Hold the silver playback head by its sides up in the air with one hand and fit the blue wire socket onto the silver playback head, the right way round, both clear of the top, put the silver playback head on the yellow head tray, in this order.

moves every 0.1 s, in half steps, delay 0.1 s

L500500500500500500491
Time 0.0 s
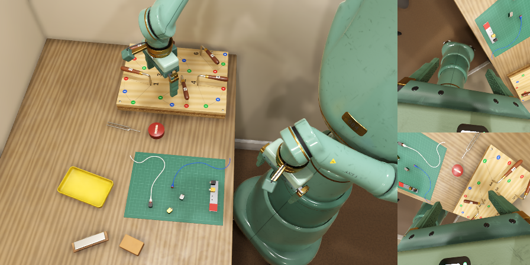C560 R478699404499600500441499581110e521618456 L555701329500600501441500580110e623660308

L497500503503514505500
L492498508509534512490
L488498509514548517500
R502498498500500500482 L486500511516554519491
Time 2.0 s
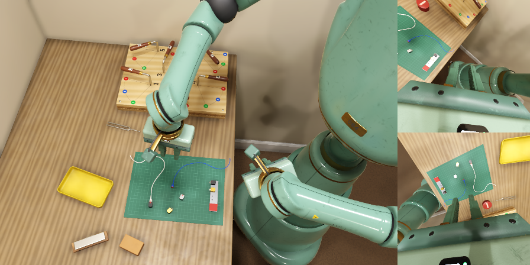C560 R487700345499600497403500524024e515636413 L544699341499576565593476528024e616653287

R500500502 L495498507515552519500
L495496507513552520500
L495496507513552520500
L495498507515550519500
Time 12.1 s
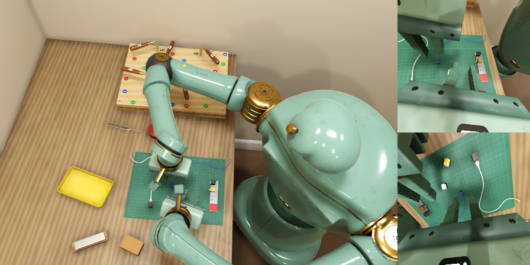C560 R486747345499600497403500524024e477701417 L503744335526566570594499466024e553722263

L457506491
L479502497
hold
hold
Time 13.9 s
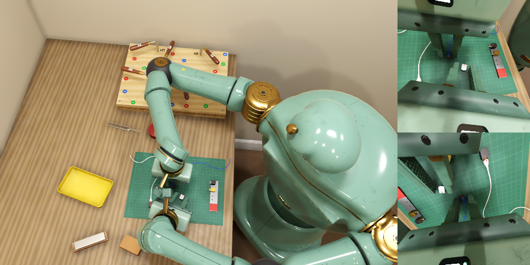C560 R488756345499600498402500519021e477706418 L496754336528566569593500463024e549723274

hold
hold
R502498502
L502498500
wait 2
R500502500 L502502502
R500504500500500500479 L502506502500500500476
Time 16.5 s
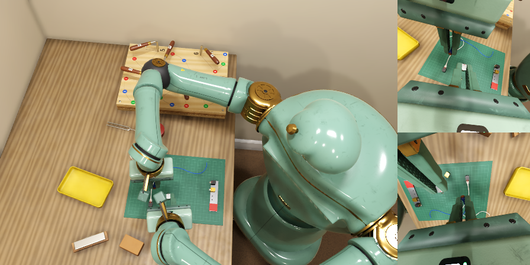C560 R475735337500600498400500490008e475697408 L486733329492566575599500510011e554716258

hold
hold
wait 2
R500498500
hold
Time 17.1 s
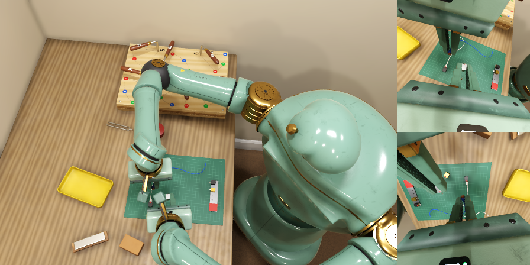C560 R474735337500600498401500489008e475697407 L486733329492566575599500511011e554716258

hold
hold
R513498501
R527498500
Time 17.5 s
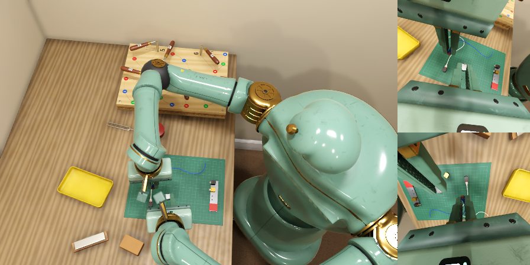C560 R474735336500600498401500489008e475697407 L486733329492566575599500510011e554716258

R537498500
R543496499500502500500
R536496496
R527498494
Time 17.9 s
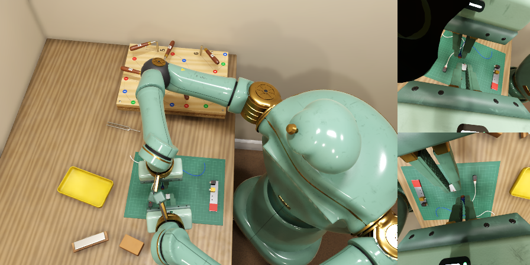C560 R482734336500600497400499490008e475696407 L486733329492566575599500510011e554716258

R515498493
R505498495
R502498498
hold
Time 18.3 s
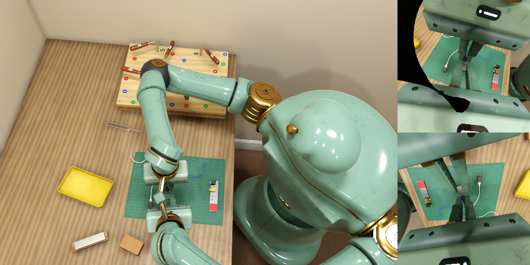C560 R485734335500600498400500490008e475695406 L486733329492566575599500510011e554716258

hold
R502498498
R501498496
R501498496
R501500496
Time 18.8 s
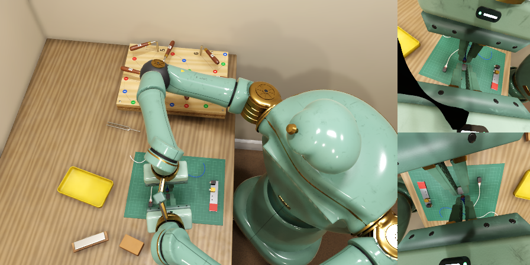C560 R485734334500600498400500490008e475695405 L486733329492566574599500511011e554716258

R501500494
R503498493 L502498502502500500500
R503498493
R501498494
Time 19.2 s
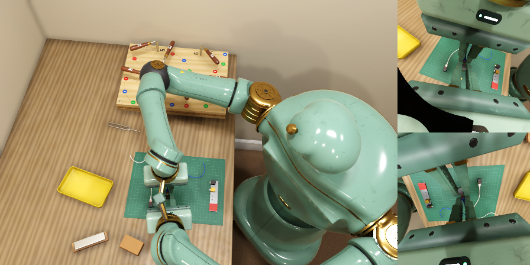C560 R485734333500600498400500490008e475695404 L486733328492566575599500511011e554716258

R501498494 L501498506
R502498491
hold
hold
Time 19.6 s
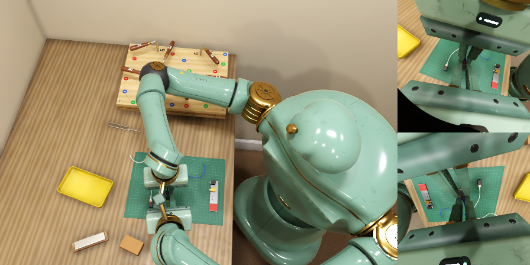C560 R485734332500600498400500490008e475695403 L486733328492566574599500511011e554715257

hold
R501498494
R502498491
R502500489
R502498489
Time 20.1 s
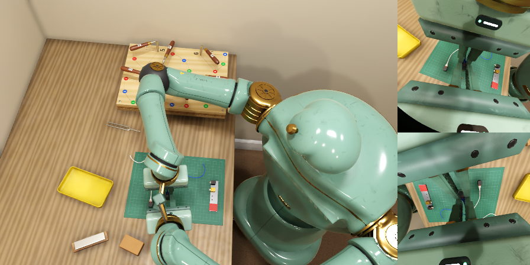C560 R485734332500600498400500490008e474694402 L486733328492566574599500511011e554715257

R502498491
hold
hold
R502498502
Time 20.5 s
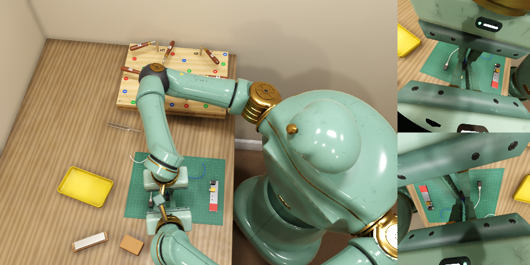C560 R485734331500600499400500490008e474694401 L486733327492567574599500511011e554715257

R502498508
R500498510
R500498508
hold
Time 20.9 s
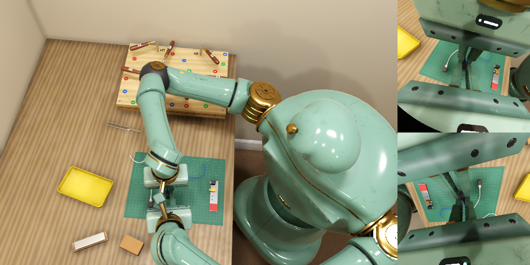C560 R485734332500600498400500490008e475695403 L486733328492566575599500511011e554716258

hold
R500500502
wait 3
R500498500 L502498498500500500515
hold
hold
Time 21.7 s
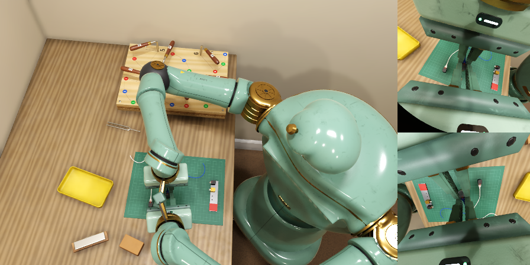C560 R485734333500600497400500490008e475695403 L486733329492566575599500511015e554716258

R502500500
hold
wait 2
L503486485498500500506
R496498501 L506472464498500500512
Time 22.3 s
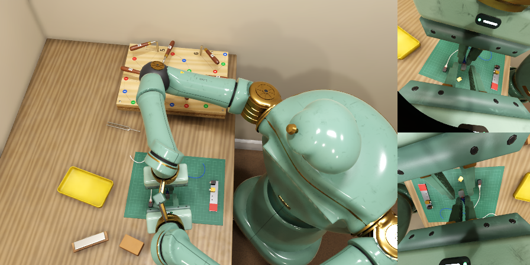C560 R485734332500600498400500490008e475695403 L486733328492566575599500511026e554716258

R477498505500496500500 L508462443
R451500509500488500500 L508460435
R423504515500482500500 L507468439
R405504517500480500500 L506476454
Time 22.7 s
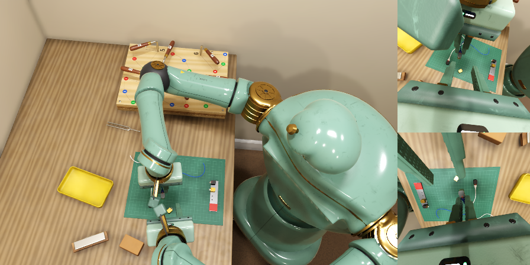C560 R481734333500600498401500488008e475696404 L487727319492566574599500511038e557712252

R398504520500478500500 L505488474
R398504520500478502500 L503496493500500500503
R398504519498478502500
R396504519498476502500
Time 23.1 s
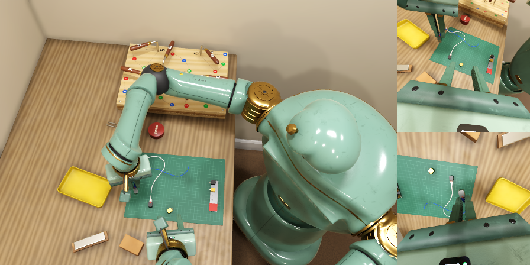C560 R458736337502600498404501471008e474701405 L488723311492566574599500511041e558710250

R396510519500476502500 L500498500
R399518516500476502500
R409534514500476502500
R419546514498478502500
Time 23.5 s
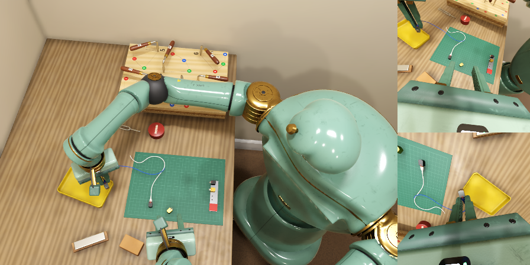C560 R436738341503600498411502454008e473705399 L488723311492566574599500511041e558710250

R439550511498482502500
R461542509500486502500
R482524504
hold
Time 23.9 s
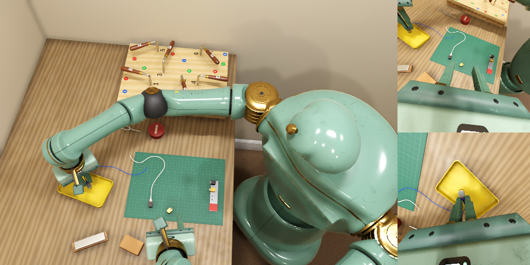C560 R422748344504600498418502442008e473711391 L487723311492566574599500511041e558710250

hold
R500498500
hold
hold
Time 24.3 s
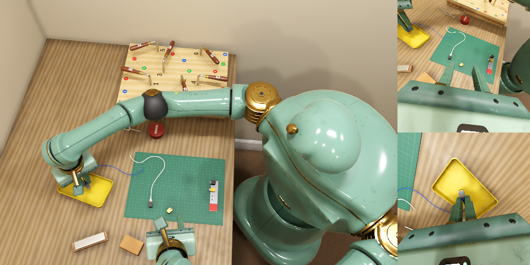C560 R421749344503600498419501442008e473711390 L488723311492566575599500511041e558710250

hold
R500508502
R500520502
R500526502
R498524502
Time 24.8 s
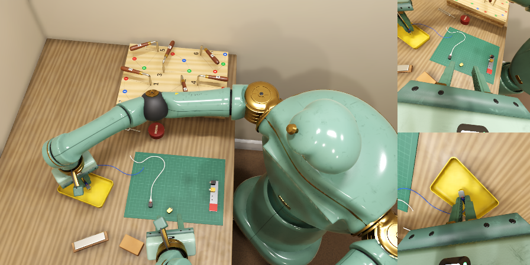C560 R421752344503600498419501442008e473712390 L488723311492566575599500511041e558710250

R498518502
R500512502
hold
hold
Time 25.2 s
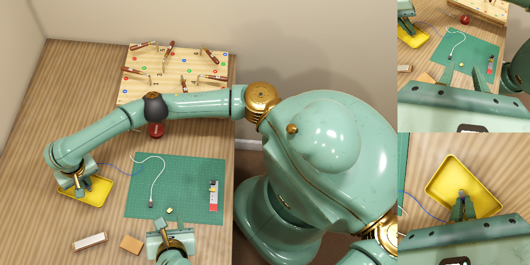C560 R420756344503600498419501442008e473715391 L488723311492566575599500511041e558710250

hold
R500502500500500500510
R500500500500500500507
R502496500
R502490502
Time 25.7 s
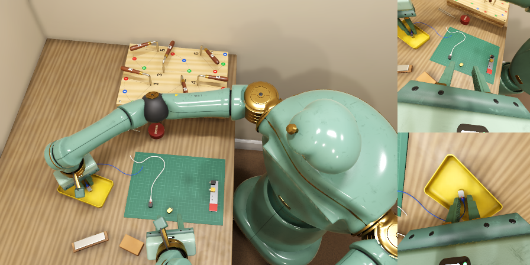C560 R420756344503600498419501442015e473715391 L488723311492566575599500511041e558710250

R502472502
R502454502500500500510
R507434503
R516420507500500500513
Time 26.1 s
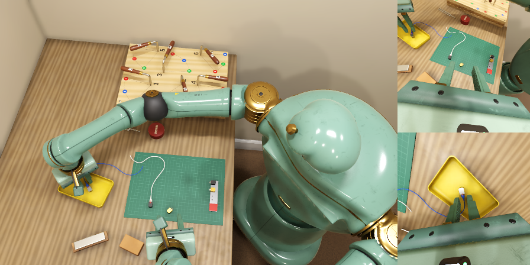C560 R421752344503600498419501442017e473712391 L488723311492566575599500511041e558710250

R527416510
R534422513500500500512 L502498502
R531440512
R525458509
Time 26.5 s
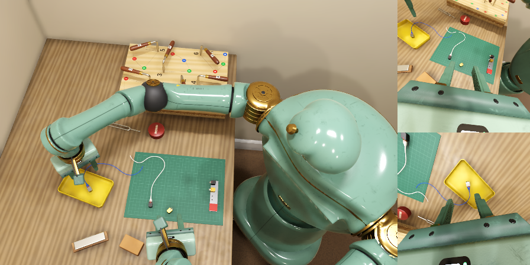C560 R425736346502600498419500442050e473703395 L488723311492566575599500511041e558710250

R513476505
hold
R502498502
hold
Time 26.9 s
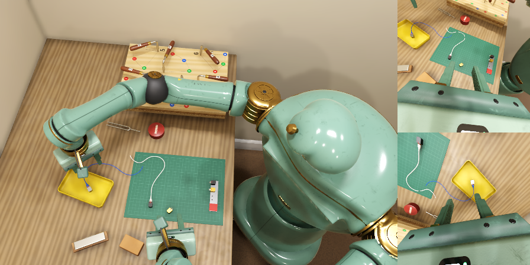C560 R429728347503600498419501442050e473699397 L488723311492566575599500511041e558710250

hold
hold
hold
hold
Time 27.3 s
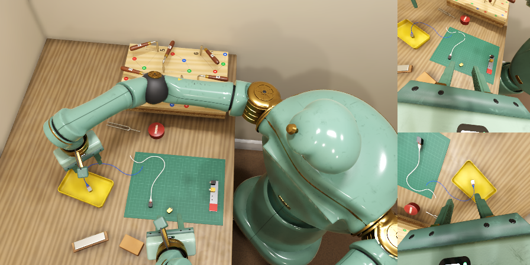C560 R429728347503600498419501442050e473699397 L488723311492566575599500511041e558710250

hold
hold
hold
hold
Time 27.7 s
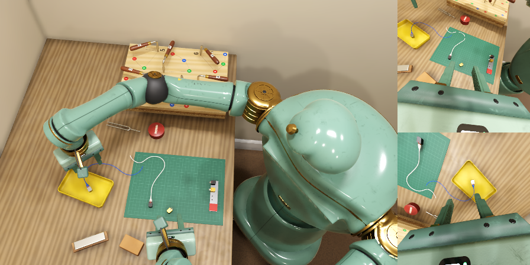C560 R429728347503600498419501442050e473699397 L488723311492566575599500511041e558710250

done
